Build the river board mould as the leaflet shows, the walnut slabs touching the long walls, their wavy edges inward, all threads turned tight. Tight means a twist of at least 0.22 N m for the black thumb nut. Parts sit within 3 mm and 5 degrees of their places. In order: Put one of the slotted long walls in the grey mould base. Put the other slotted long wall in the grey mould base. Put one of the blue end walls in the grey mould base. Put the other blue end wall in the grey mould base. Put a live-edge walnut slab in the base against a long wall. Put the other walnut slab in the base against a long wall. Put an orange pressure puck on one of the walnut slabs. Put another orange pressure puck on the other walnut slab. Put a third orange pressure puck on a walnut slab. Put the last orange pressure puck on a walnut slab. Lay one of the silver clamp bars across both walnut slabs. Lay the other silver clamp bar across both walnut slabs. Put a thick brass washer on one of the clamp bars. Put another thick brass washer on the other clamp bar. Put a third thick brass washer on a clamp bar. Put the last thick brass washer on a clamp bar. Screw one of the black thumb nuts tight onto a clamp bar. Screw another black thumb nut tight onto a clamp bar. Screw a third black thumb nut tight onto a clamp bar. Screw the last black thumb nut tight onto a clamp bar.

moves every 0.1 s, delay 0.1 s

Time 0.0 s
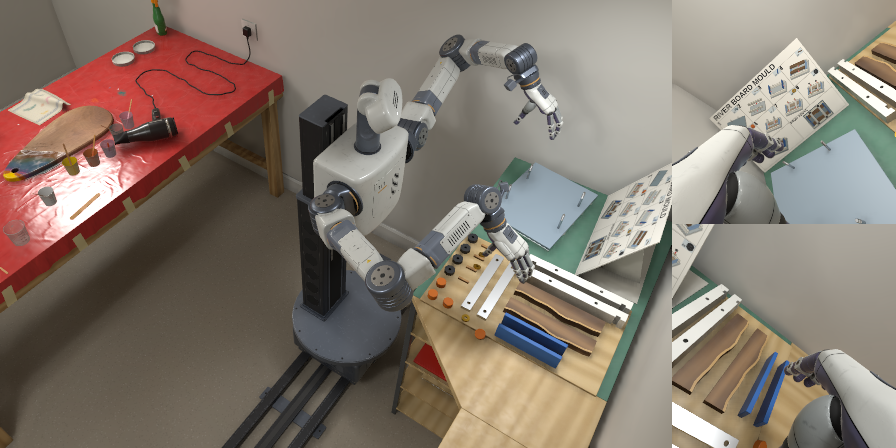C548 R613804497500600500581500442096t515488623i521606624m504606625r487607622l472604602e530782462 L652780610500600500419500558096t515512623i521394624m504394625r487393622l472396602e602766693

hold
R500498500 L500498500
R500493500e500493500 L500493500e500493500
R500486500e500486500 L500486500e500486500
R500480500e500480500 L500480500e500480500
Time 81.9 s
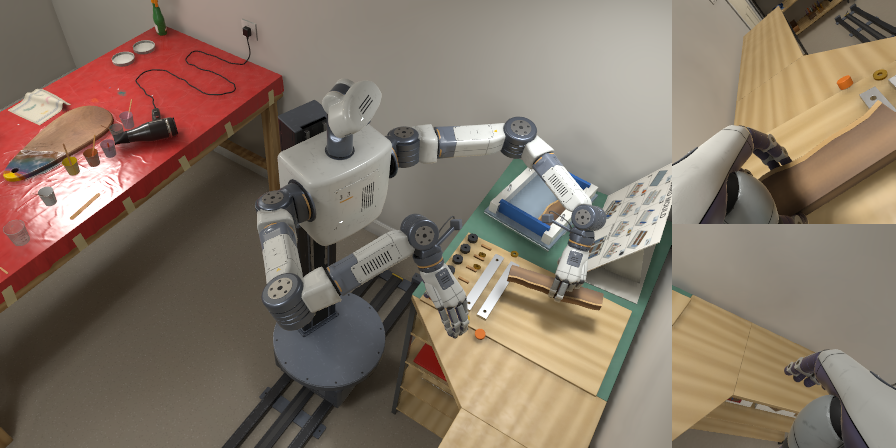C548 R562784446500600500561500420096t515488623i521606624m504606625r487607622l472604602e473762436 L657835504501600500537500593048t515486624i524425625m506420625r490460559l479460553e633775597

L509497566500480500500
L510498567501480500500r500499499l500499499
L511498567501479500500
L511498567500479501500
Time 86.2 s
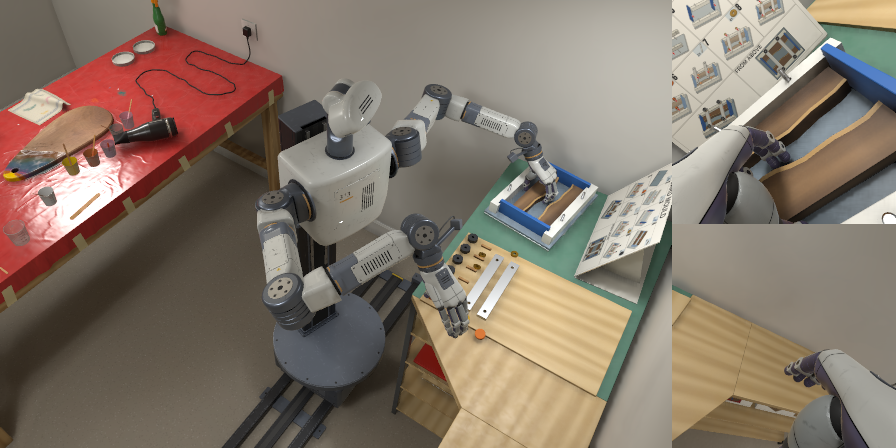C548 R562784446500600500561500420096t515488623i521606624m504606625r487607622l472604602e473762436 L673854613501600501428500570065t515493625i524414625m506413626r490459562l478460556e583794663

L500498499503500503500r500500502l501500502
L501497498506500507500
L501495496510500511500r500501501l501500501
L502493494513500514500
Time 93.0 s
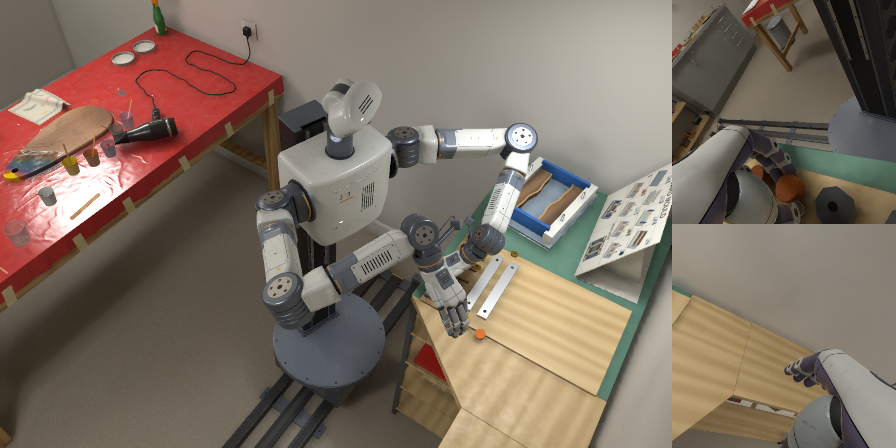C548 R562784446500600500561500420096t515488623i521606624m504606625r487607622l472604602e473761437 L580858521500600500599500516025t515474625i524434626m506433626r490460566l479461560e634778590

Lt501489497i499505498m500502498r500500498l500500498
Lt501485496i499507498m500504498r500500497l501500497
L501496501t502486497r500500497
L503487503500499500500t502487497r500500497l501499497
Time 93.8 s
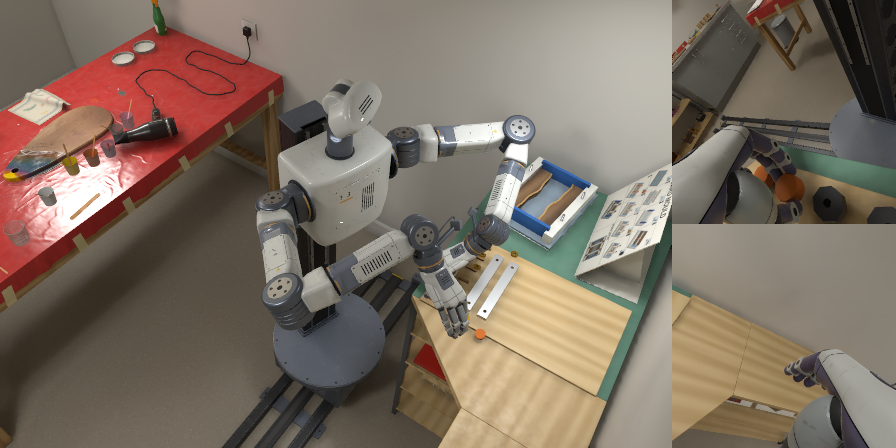C548 R562784446500600500561500420096t515488623i521606624m504606625r487607622l472604602e473761437 L584850526500600500598500520023t514472624i525434626m506434625r490460561l479460555e633776600

L540483546501487500500r500499497l500499498
L541488547501487500500
L542490547501487500500
L543491547501486500500r500499499l500499499
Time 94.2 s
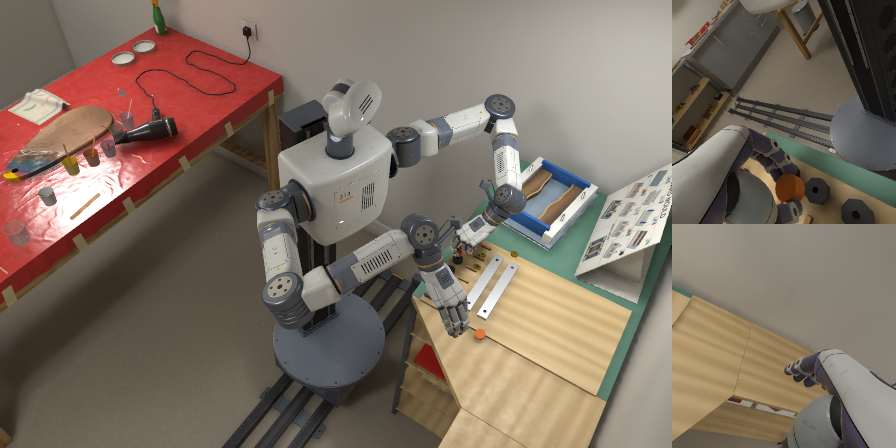C548 R562784446500600500561500420096t515488623i521606624m504606625r487607622l472604602e473761437 L599842544500600500593500537023t514472624i525434626m506434625r490459558l479459552e623779629

L542491547501487500500e465515542
L543491548501487500500e467517535
L542492547501487500500t503488497i498508498r499499499e471515527
L542492547501487500500e475510521
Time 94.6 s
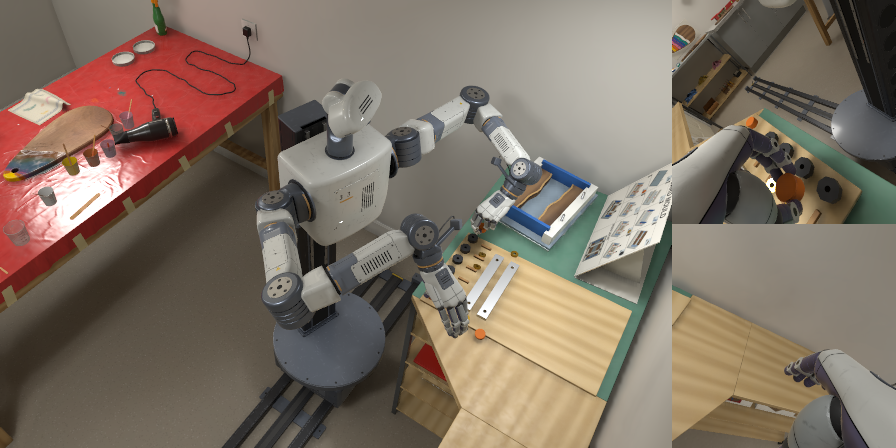C548 R562784446500600500561500420096t515488623i521606624m504606625r487607622l472604602e473761437 L617838563500600499584500555023t514472624i525434626m506434625r490459557l478458552e608786648

L543491546501487499500e480506516
L543491547501486499500e485505511
L544493548502486500500e490504507
L544496548501486500500e495503503
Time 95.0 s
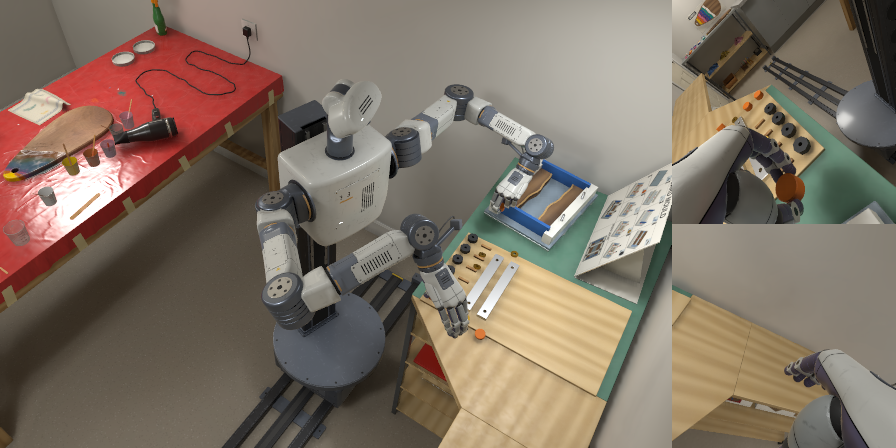C548 R562784446500600500561500420096t515488623i521606624m504606625r487607622l472604602e473762437 L634834583500600500572500570023t516472624i524434626m506434625r490458556l478458551e598789655

L541505544501488500500e498501501
L536516540501489499500
L527524529501492499500
L515525516501495499500
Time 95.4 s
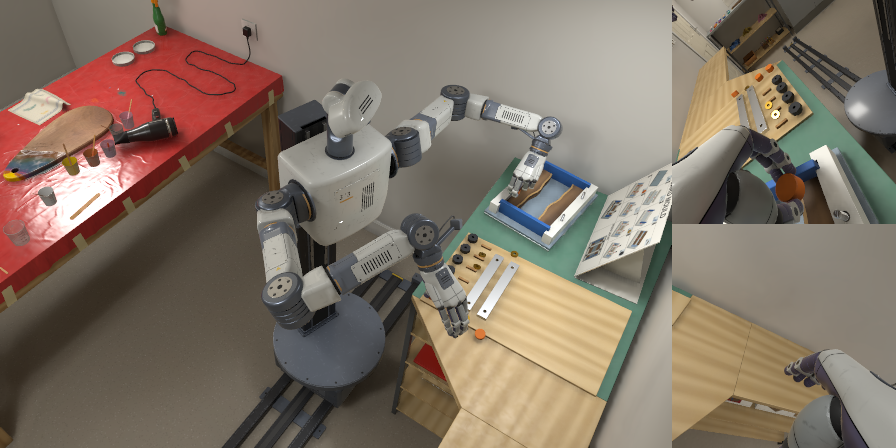C548 R562784446500600500561500420096t515488623i521606624m504606625r487607622l472604602e473761437 L650836601499600500558501581023t516472624i524434626m506434625r490458556l478458551e597790656

L506519505
hold
L501502500
hold
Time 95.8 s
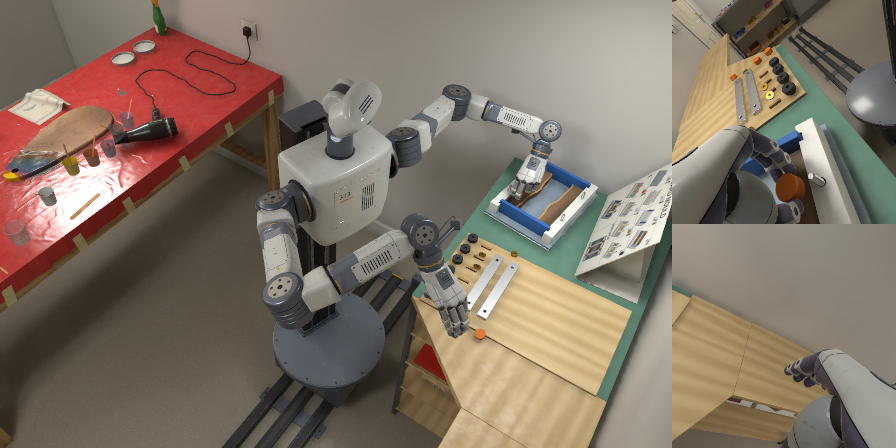C548 R562784446500600500561500420096t515488623i521606624m504606625r487607622l472604602e473761437 L654844606500600500554500584023t516472624i524434626m506434625r490458556l478458551e597790656

hold
L502505499t501488497r500499499l500500499
L503510499
L502513499
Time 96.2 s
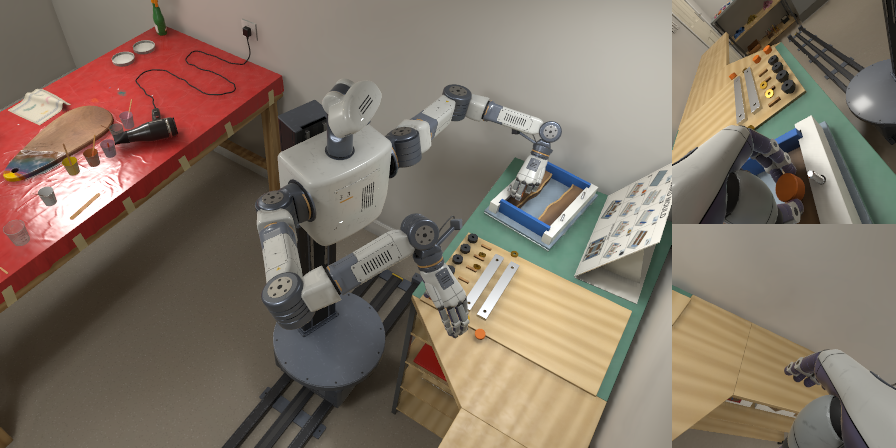C548 R562784446500600500561500420096t515488623i521606624m504606625r487607622l472604602e473761437 L654845606500600501554499584023t515472624i524434626m506434625r490458556l478458551e598790656

L501513500
L500508500
hold
L500501500
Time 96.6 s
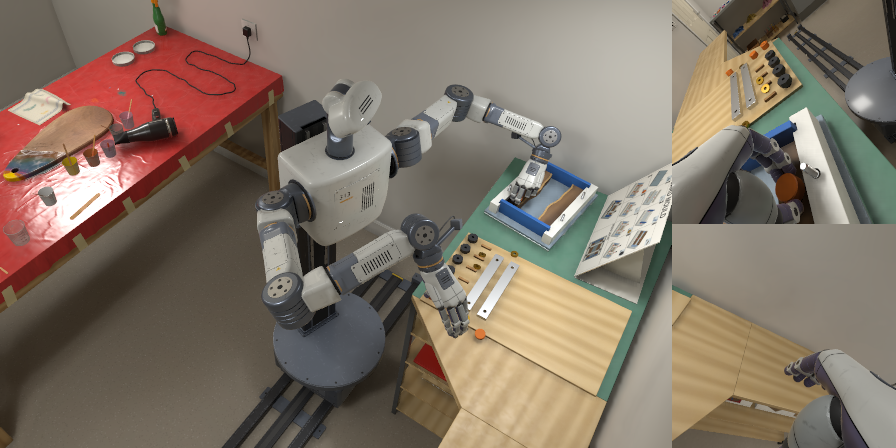C548 R562784446500600500561500420096t515488623i521606624m504606625r487607622l472604602e473761437 L655849605500600501554499584023t515472624i524434626m506434625r490457556l478458551e599789655

hold
Lt500491498i499506499m500504499
L500500500t500497500i500502500m500501500
Lt500501500i500499500m500499500
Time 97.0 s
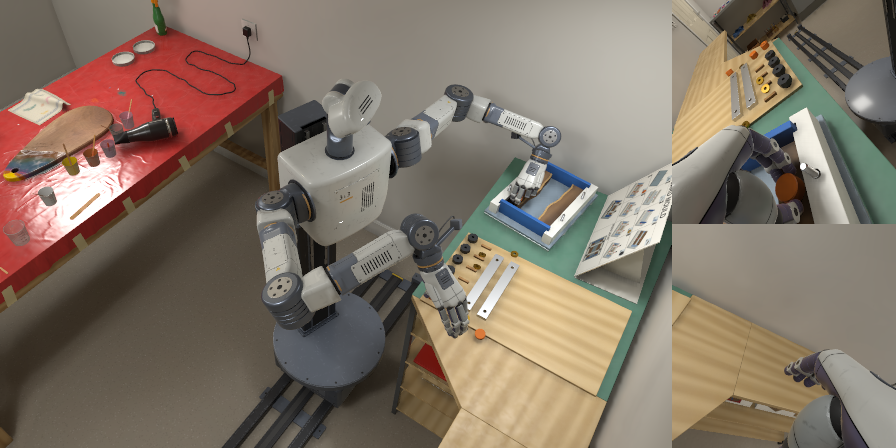C548 R562784446500600500561500420096t515488623i521606624m504606625r487607622l472604602e473761437 L655849605500600501554499584024t515473625i524434626m506434625r490457556l478458551e599789655

L500500500t500503500i500497500m500497500
Lt500505500i500495500m500495500
Lt500509500i500491500m500491500r500502504l501501504
Lt500506500m500494500r500501503l500501503
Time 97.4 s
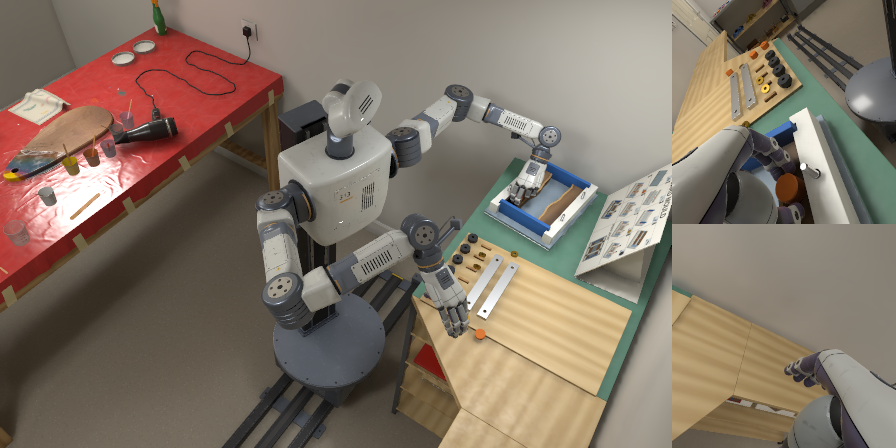C548 R562784446500600500561500420096t515488623i521606624m504606625r487607622l472604602e473761437 L655849605500600501554499584032t515477625i524430626m506430625r490457556l478458551e599789655

Li500496500r500502506l501502505
Lr500501504l500501503
Ll500500503
Lr500500502l500500503
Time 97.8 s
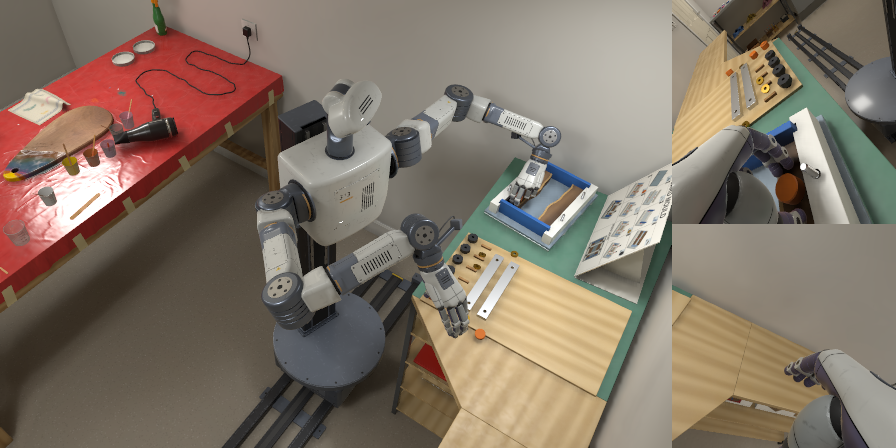C548 R562784446500600500561500420096t515488623i521606624m504606625r487607622l472604602e473761437 L655849605500600501554499584042t515482625i524424626m506425625r490460562l478460556e599789655

Lr500500502l501500502
Lr500500502
L500498500r500500502l501500501
L500496500r500500502
L499488499
L497479495500501500500
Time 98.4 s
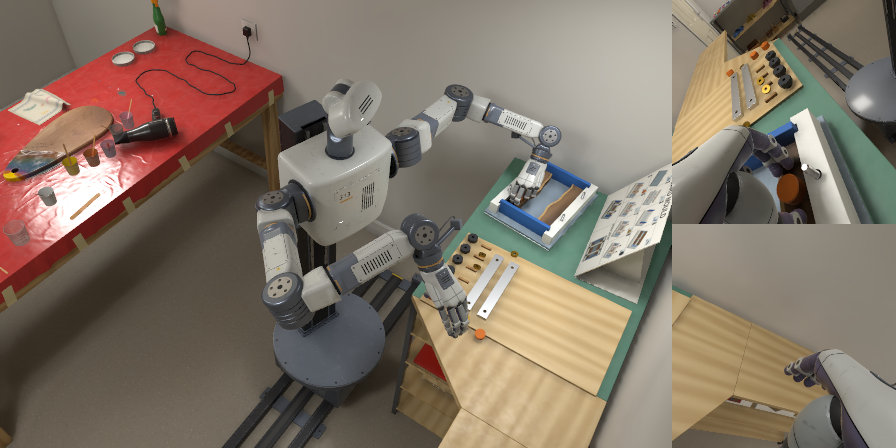C548 R562784446500600500561500420096t515488623i521606624m504606625r487607622l472604602e473761437 L655848605500600501554499584042t515482625i524424626m506425625r490460565l479461559e598789655

L488471483500504500500e498502501
L478469469500507500500e501502499
L470477456500510500500e504500497
L464488448500512501500e509496494
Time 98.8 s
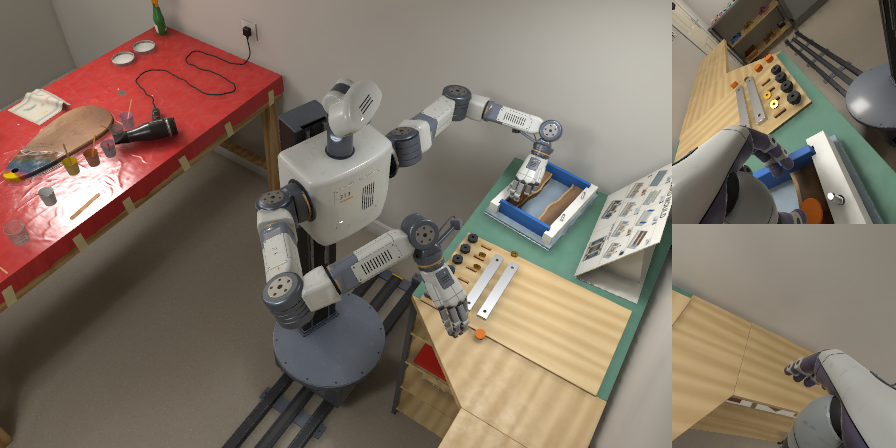C548 R562784446500600500561500420096t515488623i521606624m504606625r487607622l472604602e473761437 L650838599501600500559499581042t515482625i524424626m506425625r490460566l479460559e598790656

L461499445500513501500e514495490
L461505445500513501500e517494487
L460507445499513500500
L460507444499513500500
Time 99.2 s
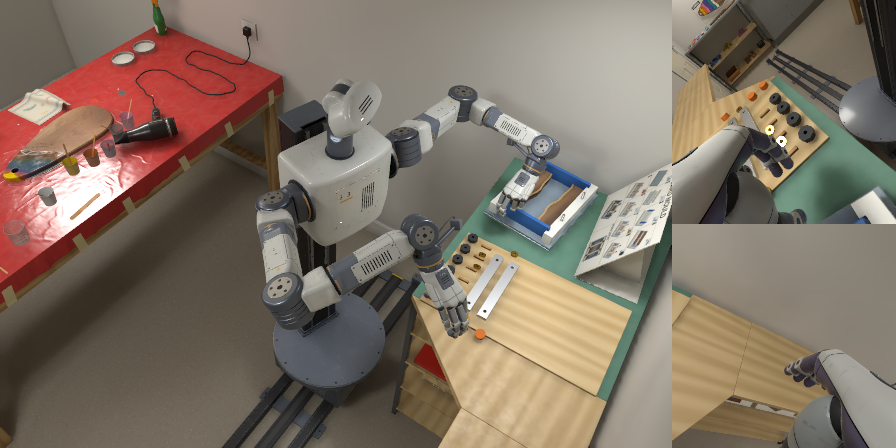C548 R562784446500600500561500420096t515488623i521606624m504606625r487607622l472604602e473761437 L635835577500600501572499569042t515482625i524424626m506425625r490460566l479460559e603788652

L460508444499513501500
L461508444499513501500
L460508444499513501500
L460508444499513501500
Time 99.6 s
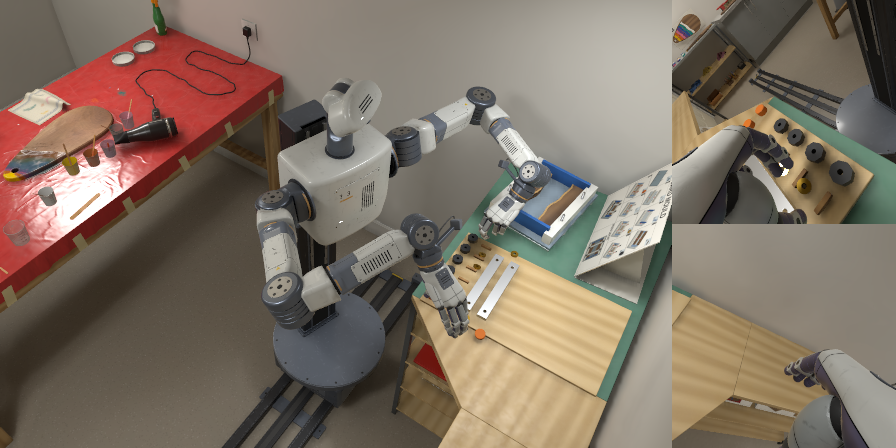C548 R562784446500600500561500420096t515488623i521606624m504606625r487607622l472604602e473761436 L619838554500600501584499554042t515482625i524424626m506425625r490460566l479460559e615782640

L460508444499513500500
L461508445499513500500
L461508444499513500500e523487427
L461508444500512501500e517488425
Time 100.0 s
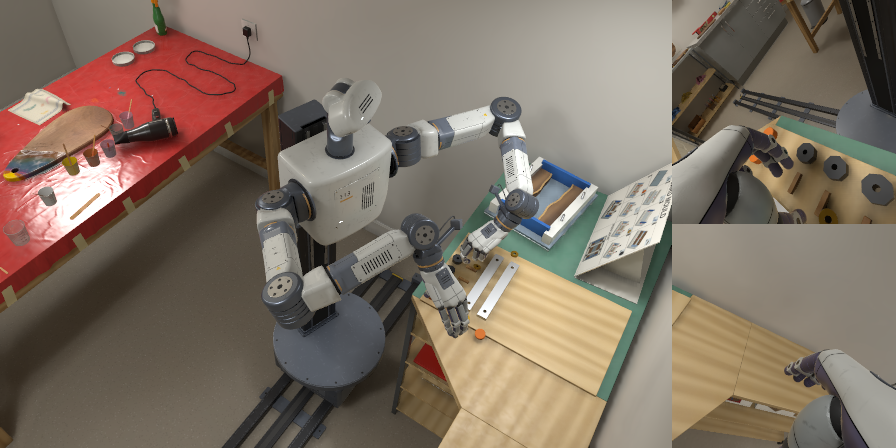C548 R562784446500600500561500420096t515488623i521606624m504606625r487607622l472604602e473761437 L602841531501600501593499537042t515482625i524424626m506425625r490460566l479460559e629776615

L463509447500512500500e509492424
L466511451499511500500e503499431
L474511463499508500500e499502448
L484510476499505501500
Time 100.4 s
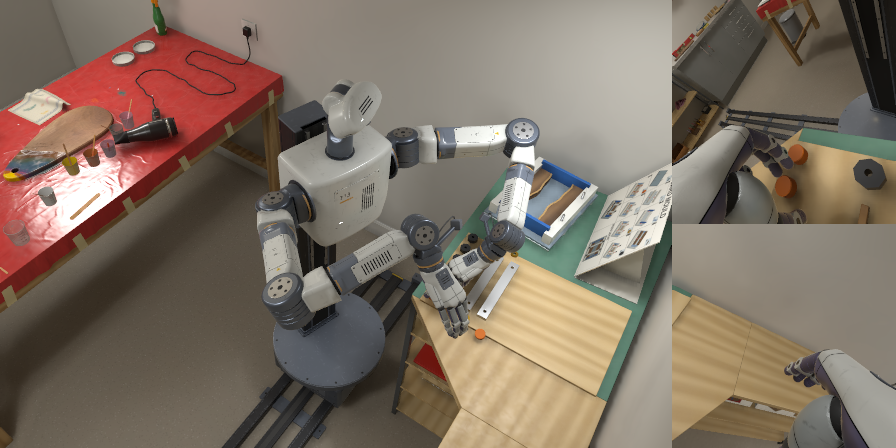C548 R562784446500600500561500420096t515488623i521606624m504606625r487607622l472604602e473761437 L587845509501600501598499521042t515482625i524424626m506425625r490460566l479460559e633772584

L493508489
L498503496499501500500
hold
hold
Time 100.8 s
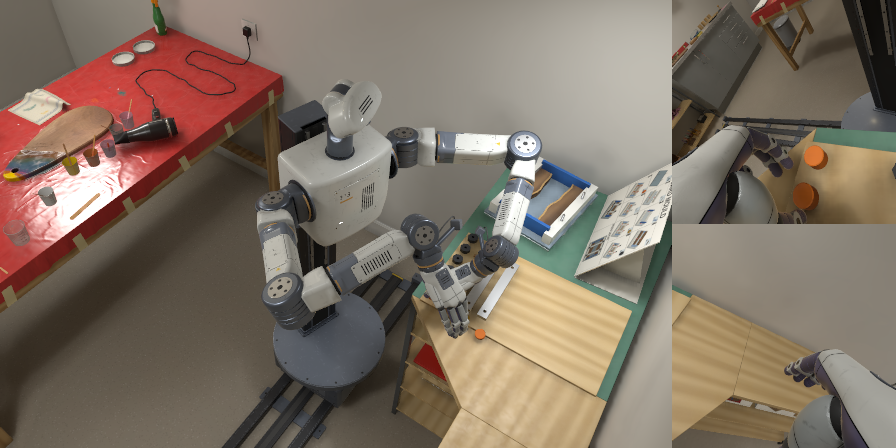C548 R562784446500600500561500420096t515488623i521606624m504606625r487607622l472604602e473761437 L583848503500600501599500516042t515482625i524424626m506425625r490460566l479460559e633774575

L501509500
L501518501
L501523501
L501522500499500500500
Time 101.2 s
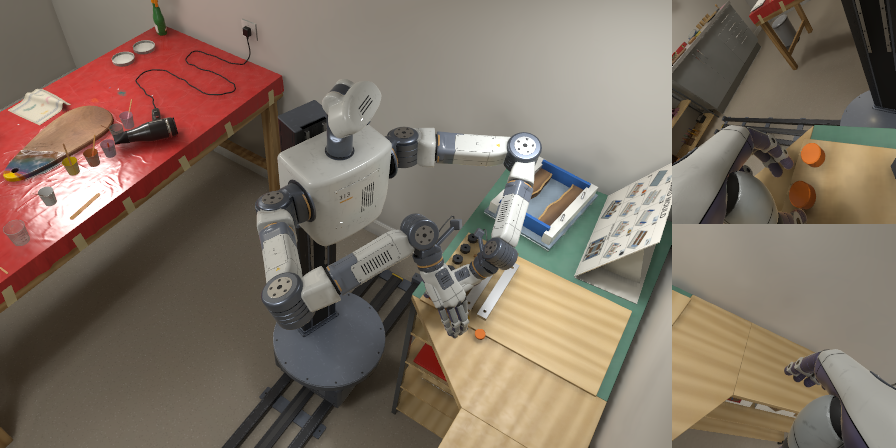C548 R562784446500600500561500420096t515488623i521606624m504606625r487607622l472604602e473761437 L583851503500600501599500516042t515482625i524424626m506425625r490460566l479460559e633776575

L500514500
hold
hold
hold
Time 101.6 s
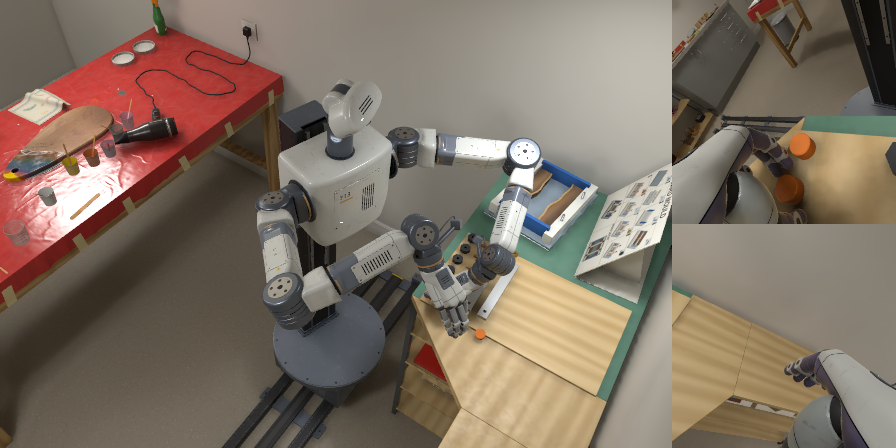C548 R562784446500600500561500420096t515488623i521606624m504606625r487607622l472604602e473761437 L583858503500600500599500516042t515482625i524424626m506425625r490460566l479460559e633779574

Lt500494500i500507500m500505500
hold
Lt500494500i499508500m500505500
Lt500495500i499508500m500505500
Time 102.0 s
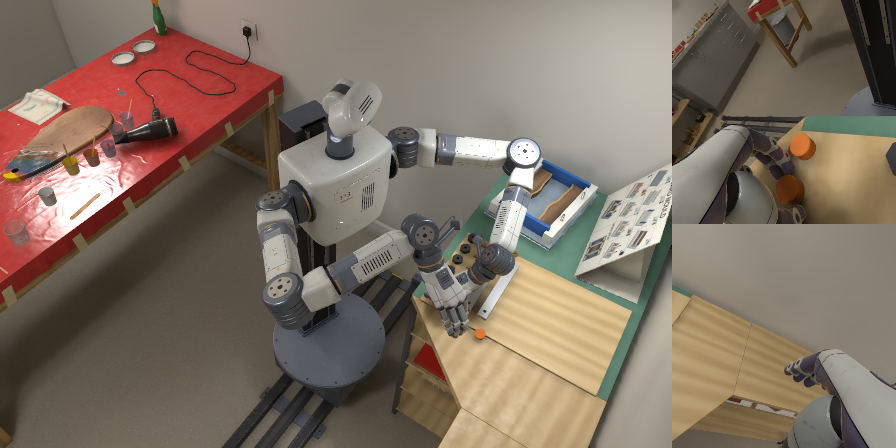C548 R562784446500600500561500420096t515488623i521606624m504606625r487607622l472604602e473761437 L583857503500600500599500516032t515477625i524430626m506429625r490460566l479460559e633779574

Lt500495500i500507500m500505500
Lt500494499i500508499m500505500
Lt500499499i500502499m500505500
Lt501495499i499504499m500501500
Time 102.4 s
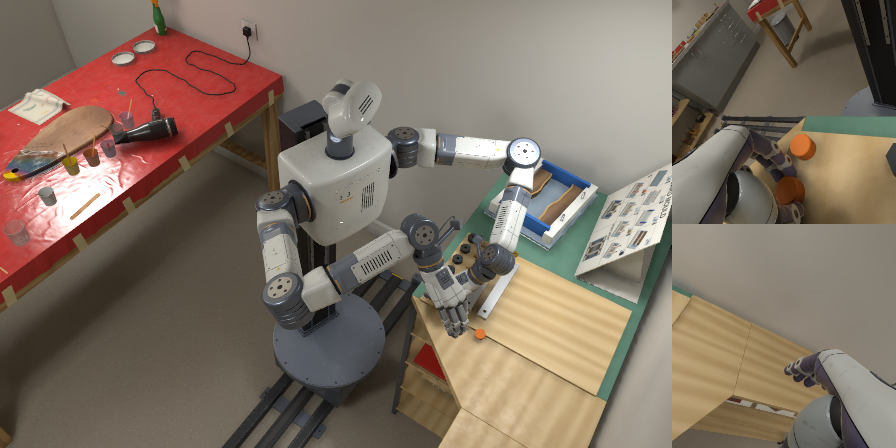C548 R562784446500600500561500420096t515488623i521606624m504606625r487607622l472604602e473761437 L583857503500600500599500516025t514475625i524436626m506434626r490460566l479460559e633779574

Lt501489498i499506499m500502499r500500499l500500499
Lt502485497i499508498m500503498r500500497l500500497
L501499500t501485496m500505497
L505493503500499500500r500500497e501494507
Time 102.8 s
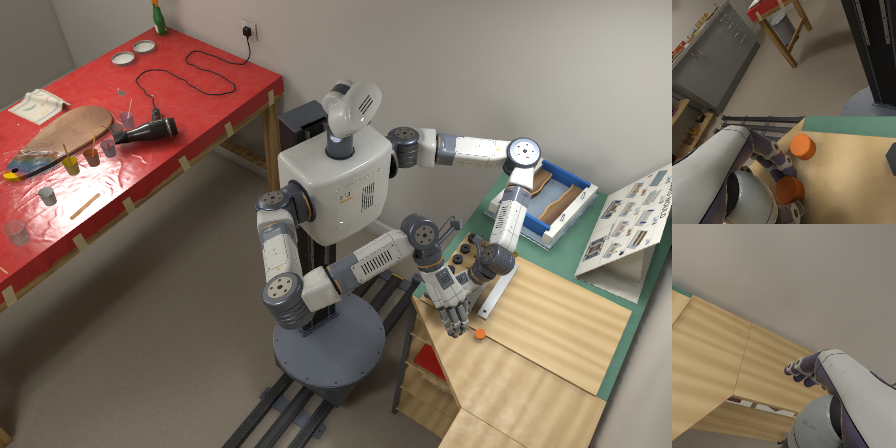C548 R562784446500600500561500420096t515488623i521606624m504606625r487607622l472604602e473761437 L583857503500600500599500516023t515474625i524437626m507435625r490460564l479460557e633779574

L511485509500497500500i498508497r500500497l501499498e502489517
L524480521500495500500t502487497l501499498e503489535
L536479531500493500500r500500497l501499498e502492551
L545482538500491500500l500500498e498496557
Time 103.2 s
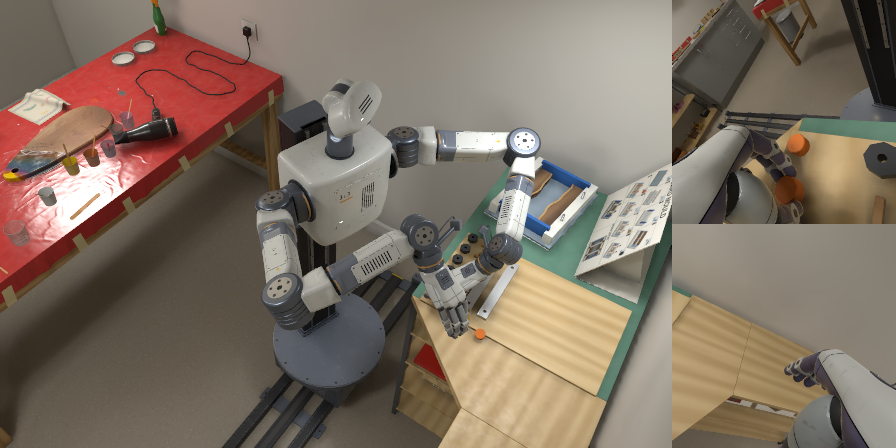C548 R562784446500600500561500420096t515488623i521606624m504606625r487607622l472604602e473761437 L590851509500600500598500521023t514473624i524436626m507435625r490460561l479460555e634776582

L549485542501491500500m499505499r500499497l500500498e495499560
Re501500500 L550487543501490500500e491502558
L553487544501490500500r500499498l500499498e487501555
L550490543501490500500e486506546
